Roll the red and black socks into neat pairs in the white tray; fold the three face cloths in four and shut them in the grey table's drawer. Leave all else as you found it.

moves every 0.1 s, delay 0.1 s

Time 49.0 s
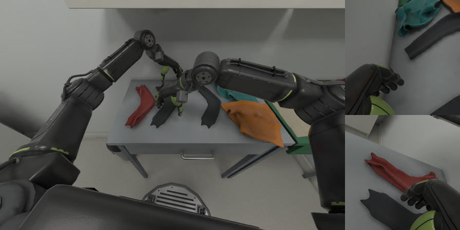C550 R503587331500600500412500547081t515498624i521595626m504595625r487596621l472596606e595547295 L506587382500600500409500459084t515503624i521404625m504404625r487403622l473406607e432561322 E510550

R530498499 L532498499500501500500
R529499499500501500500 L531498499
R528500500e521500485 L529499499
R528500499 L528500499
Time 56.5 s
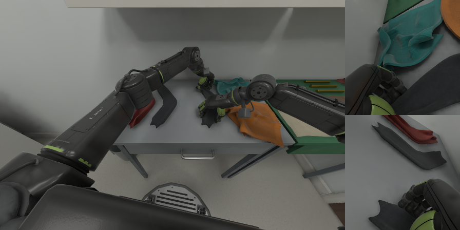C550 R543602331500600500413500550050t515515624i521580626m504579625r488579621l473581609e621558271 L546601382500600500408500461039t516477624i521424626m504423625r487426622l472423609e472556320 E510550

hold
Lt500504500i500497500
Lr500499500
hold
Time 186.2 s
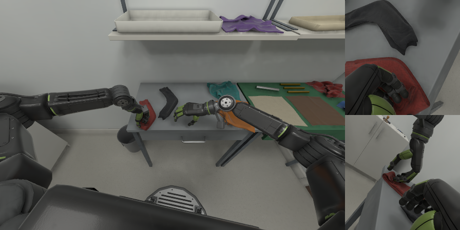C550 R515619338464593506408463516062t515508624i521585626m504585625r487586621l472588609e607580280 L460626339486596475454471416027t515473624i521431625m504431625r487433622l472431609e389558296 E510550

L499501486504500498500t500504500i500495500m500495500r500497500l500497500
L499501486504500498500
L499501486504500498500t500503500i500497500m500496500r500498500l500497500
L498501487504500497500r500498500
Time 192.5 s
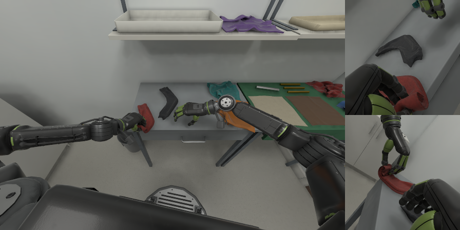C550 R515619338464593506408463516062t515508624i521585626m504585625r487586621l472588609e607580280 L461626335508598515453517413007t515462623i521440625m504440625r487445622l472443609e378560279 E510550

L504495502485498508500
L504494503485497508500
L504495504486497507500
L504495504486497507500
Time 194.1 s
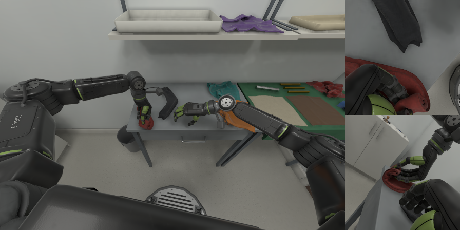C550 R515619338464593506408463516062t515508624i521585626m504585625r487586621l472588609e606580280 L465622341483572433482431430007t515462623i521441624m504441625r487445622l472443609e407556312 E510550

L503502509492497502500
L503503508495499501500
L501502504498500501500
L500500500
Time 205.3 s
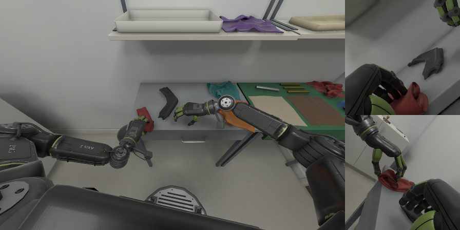C550 R515619338464593506408463516062t515508624i521585626m504585625r487586621l472588609e606580280 L466629337512581558484559421037t515478624i521427625m504426626r487428622l472426609e386574288 E510550

L501496501495500501500i500504500m500505500
L501497501497500500500t500499500i500501500m500501500r500505500l501505500
L501497502t500494499i500503499m500502499r500505500l501504500
L501497502t500493499i500503499m500502499l500504500
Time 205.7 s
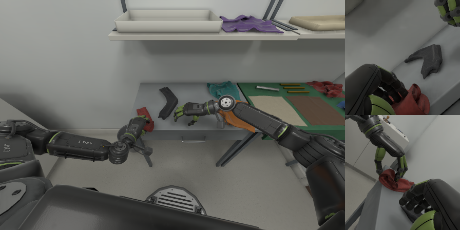C550 R515619338464593506408463516062t515508624i521585626m504585625r487586621l472588609e606580280 L467628338511584553483555418033t515477624i521430625m504429625r487433622l473431609e386572289 E510550

L500498501503500500500t500495500i500502500
L500499502504500500500t500496499
L501499502503500500500t500494499i500501500m500501500r500501500l500501500
Lt500492499i500503500m500502500r500502500l500502500
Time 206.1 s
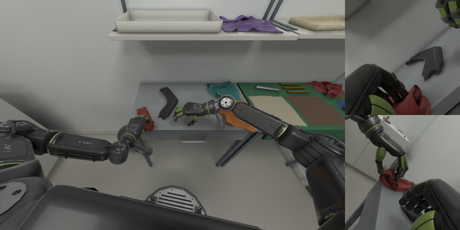C550 R515619339464593506408463516062t515508624i521585626m504585625r487586621l472588609e606580281 L467628339511582556483557420030t516477624i521432625m504431625r487435622l472433609e386573289 E510550

hold
L500500502
Lt500491498i500502499m500502500r500502500l500501500
Lt500491498l500502500
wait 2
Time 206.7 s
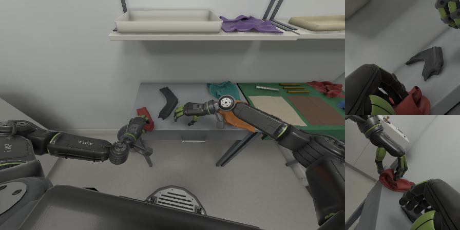C550 R515619339464593506408463516062t515508624i521585626m504585625r487586621l472588609e606580281 L467628338512582556483557419026t515476624i521436624m504434625r487438622l472436609e386573289 E510550

hold
L500497504495499501500
L500495505489499502500
L501493505486500503500e499483506
L501493504485500504500e500482508
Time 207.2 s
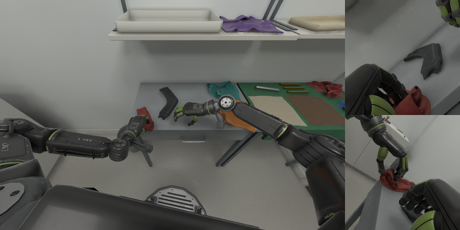C550 R515619338464593506408463516062t515508624i521585626m504585625r487586621l472588609e606580281 L466627339509588546483547414021t515472624i521436624m504435625r487438622l472437609e385568290 E510550

L501494502484500504500t500497500i500501501m500501500e501484507
L502494501485500503500t500501501i500500501r500501500e502486507
L501494501485500503500l501501500
L501495502484500503500t500500501i500501500m500501500r500502500l500502500
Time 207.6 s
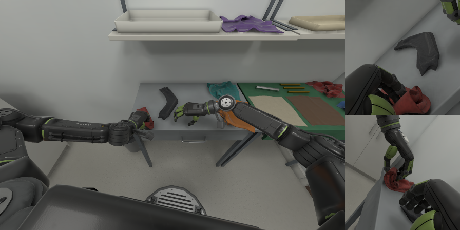C550 R515619338464593506408463516062t515508624i521585626m504585625r487586621l472588609e606580280 L467625339505597525481525405018t515468623i521436625m504435625r487438622l472437609e386562293 E510550

L501494503484499503500t500499500r500502500
L502495503484498503500t500498500m500501500l500502500
L502495504485496503500t500498499i500501500m500502500r500502500
L501495505485495503500i500501500
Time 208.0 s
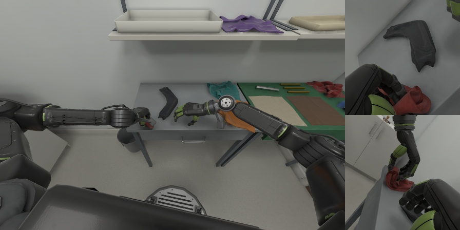C550 R515619338464593506408463516062t515508624i521585626m504585625r487586621l472588609e607580280 L467624340500600501482501402016t515468624i521437625m504436625r487440622l472439609e390558297 E510550

L501496506485495502500l500501500
L501496506485494502500i500501500
L502496506485494502500e512492513
L501497506485494501500e514492513
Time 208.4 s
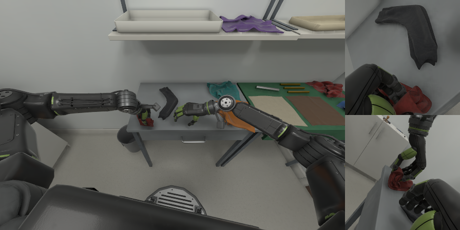C550 R515619338464593506408463516062t515508624i521585626m504585625r487586621l472588609e606580280 L467622342498598479490478403014t515467623i521438625m504438625r487441622l472440609e395555303 E510550

L501498506486494501500
L500498505486493501500
L500499505486493500500
L499500505486493500500
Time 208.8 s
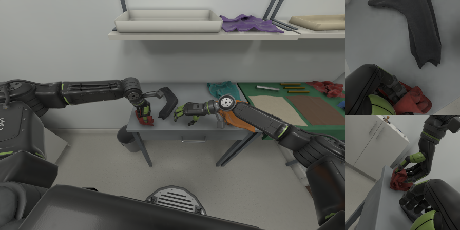C550 R515619338464593506408463516062t515508624i521585626m504585625r487586621l472588609e606580280 L467621344500591458500458409014t515467623i521439625m504438625r487441622l472440609e400553307 E510550

L498500505487492499500
L499499505487491499500
L498499505487491499500
L498500505487491498500
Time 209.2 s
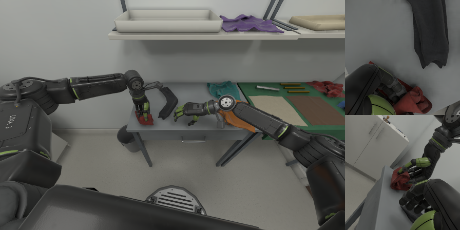C550 R515619338464593506408463516062t515508624i521585626m504585625r487586621l472588609e607580280 L467621346507580440510440421014t515467623i521439625m504438625r487441622l472440609e404554310 E510550

L498500505488492498500
L498500506488492498500
L497501508491495498500
L498503508494498498500
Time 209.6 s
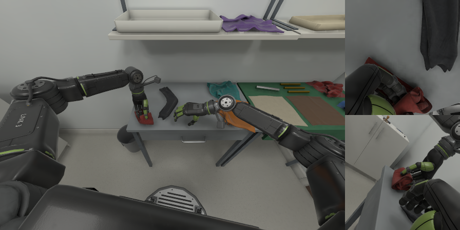C550 R515619338464593506408463516062t515508624i521585626m504585625r487586621l472588609e607580280 L466621349517567428516426435014t515467623i521439625m504438625r487441622l472440609e409557313 E510550

L499502504
L500500500499500500500
hold
L500499499
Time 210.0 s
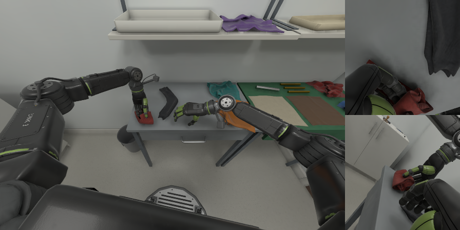C550 R515619338464593506408463516062t515508624i521585626m504585625r487586621l472588609e607580280 L466622350519564425516423438014t515467623i521439625m504438625r487441622l472440609e410558314 E510550

hold
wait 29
L498499501500498500500
L496500503500495500500
L494500504500494500500
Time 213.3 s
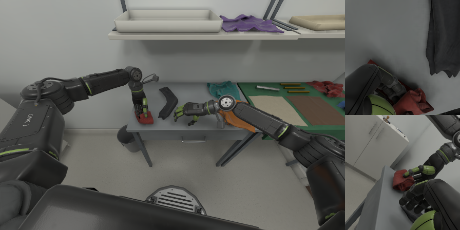C550 R515619338464593506408463516062t515508624i521585626m504585625r487586621l472588609e606580280 L465622351522564426519423439014t515467623i521439625m504438625r487441622l472440609e410558313 E510550

L494500504500494500500
L495500504500494500500
L495501504500494500500
L495501504501494500500
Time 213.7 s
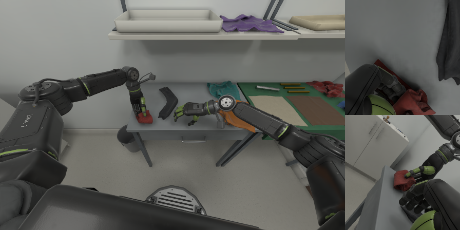C550 R515619338464593506408463516062t515508624i521585626m504585625r487586621l472588609e607580280 L463623353528564428523423441014t515467623i521439625m504438625r487441622l472440609e409558313 E510550

L495500503501495500500
L497499501500497500500
hold
hold
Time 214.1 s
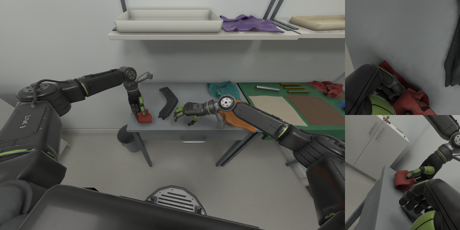C550 R515619338464593506408463516062t515508624i521585626m504585625r487586621l472588609e607580280 L461623355532564430526423442014t515467623i521439625m504438625r487441622l472440609e408559312 E510550

L500500502503500502500e502495502
L498500504507500503500t500501500i500499500r500499500l500498500
L498498504511500505500t500503501i500498500m500498500r500496500l500495500
L498498502514500507500t500505501i500496500m500497500r500493500l500493500
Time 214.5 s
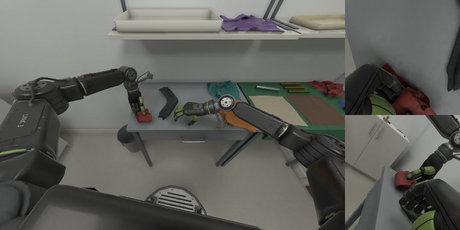C550 R515619338464593506408463516062t515508624i521585626m504585625r487586621l472588609e607580280 L460624356529571436529430435015t515468623i521438625m504437625r487440622l472438609e406556311 E510550

L500497501515500507500l500494500
L500497501515500506500t500504501i500497501m500497501r500495500l500495500
L500498501515500507500
L500498500514500507500t500502500i500498500m500498500r500497500l500498500
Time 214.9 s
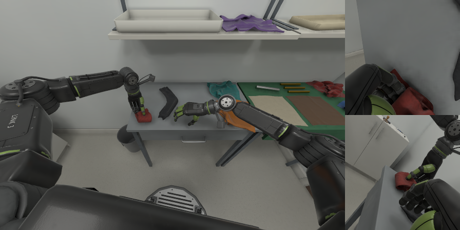C550 R515619338464593506408463516062t515508624i521585626m504585625r487586621l472588609e607580280 L460624358520586454536450421024t515473625i521434626m504434625r487433622l472431609e403554309 E510550

L501497499515500506500
L500497499514500506500m500499500
L500498500509500504500
hold
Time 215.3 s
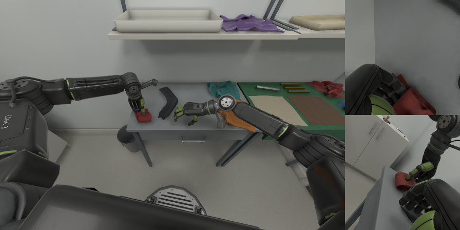C550 R515619338464593506408463516062t515508624i521585626m504585625r487586621l472588609e607580280 L459623359513595471539468414026t515474624i521433625m504432625r487432622l472430609e401553308 E510550

hold
hold
hold
L504498501503503501500t500502500i500499500m500499500r501499500l500498500
L508498503506507503500t500503500i500497500m500497500r501498500l500497500
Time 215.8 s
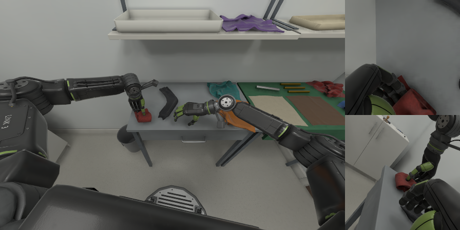C550 R515619338464593506408463516062t515508624i521585626m504585625r487586621l472588609e607580280 L460623360512595472538470412027t515474624i521432625m504432625r487431622l472430609e401553308 E510550

L510497504509508504500r500498500
L509497503511507504500
L505496499513504504500
L501496496515502505500i500501500m500501500e497498498
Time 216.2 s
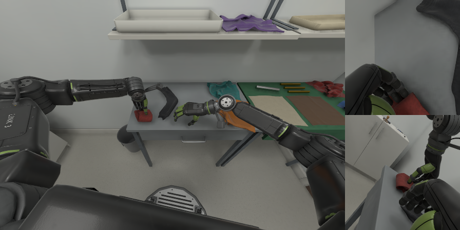C550 R515619338464593506408463516062t515508624i521585626m504585625r487586621l472588609e606580280 L463623361504599487530486406032t515476624i521430625m504429625r487429622l472428609e402553309 E510550

L499496495515501505500e499498499
L499495495515500505500
L499496495515500505500
L500496495515500505500
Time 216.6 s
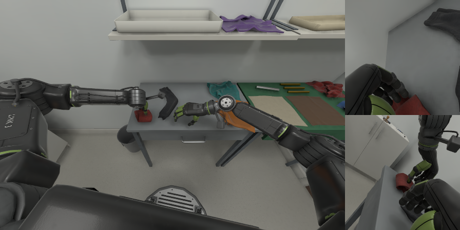C550 R515619338464593506408463516062t515508624i521585626m504585625r487586621l472588609e606580280 L462622361496599510529510405031t515476624i521431625m504430625r487429622l472428609e401553308 E510550

L500497495515500504500
L500497494514500504500r500504500l500504500
L499498494510500503500t500496500i500502500m500502500r500506500l500506500
L500498494507500502500i500504500m500504500r500504500l500504500
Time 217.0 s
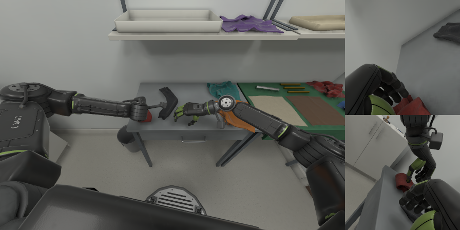C550 R515619338464593506408463516062t515508624i521585626m504585625r487586621l472588609e606580280 L462620360491595529528530409030t515476624i521431625m504431625r487433622l472431610e402556308 E510550

R500499499 L500499494506500502500t500496500
L501499494505500502500t500497500i500501500m500501500r500503500l501503500
L501499495506500502500t500497500i500503500m500503500r500502500l501502500
L501499495505500502500i500501500m500501500r500505500l500505500
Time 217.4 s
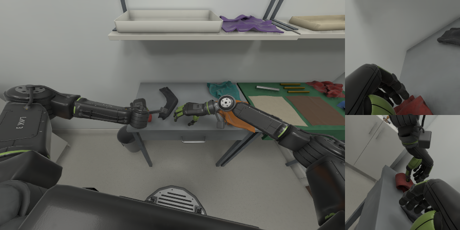C550 R515619338464593506408463516062t515508624i521585626m504585625r487586621l472588609e606580280 L462620358489592537527539412022t515471624i521434625m504434625r487436622l473434610e403558309 E510550

L500499496500500501500t500494498i500504499m500503499r500504500e503497502
L499499497495500499500t499500500i501500500m500501500r500504500l500504500
L499499499490500496500t500497500i500502500m500502500
L499499500486500495500t500500501i500502500m500503500r500499500l500499500
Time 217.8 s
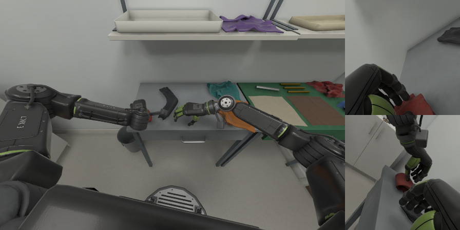C550 R515619338464593506408463516062t515508624i521585626m504585625r487586621l472588609e606580280 L461621357490594531528533410017t515469624i521436625m504437625r487440622l472439610e402557308 E510550

L499499501485500495500t500499500i500501500m500501500r500501500l500501500
L499499501485500496500t500495499i500502500m500502500r500502500l500502500
L499499502485500496500t500499500i500499500m501500500
L499499502485500495500t500496499i500501499m500501499
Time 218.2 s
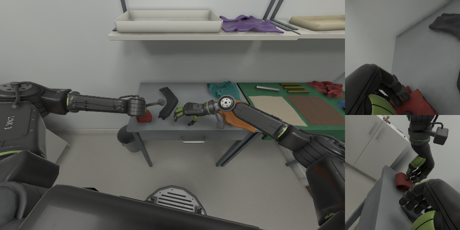C550 R515619338464593506408463516062t515508624i521585626m504585625r487586621l472588609e606580280 L461621357496600509529510405011t515465623i521439625m504439625r487442622l472440610e399554307 E510550

L499499501485500495500t500501500i499500500m500501500r500502500l500501500
L500499501486500495500t500497499i500502500
L500500501485500495500t500495499i500503500m500502500
L499501501485500495500e503495503
